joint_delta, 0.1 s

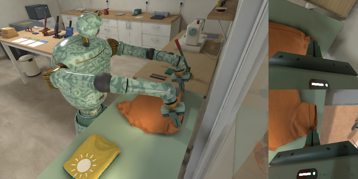R joints 115 -3 -127 41 -88 67 -81, 742 -53 866, 38 1 -92, 89 26 37, 2. L joints 85 37 -62 79 96 -107 -18, 671 267 857, 29 -1 -96, 96 6 28, 3. Torso joints 204. Base. Camera 836 -614 1492, -43 68 -59, 86 51 -4

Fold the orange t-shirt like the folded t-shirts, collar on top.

R488493500478499495483498 L502497499494503496500497
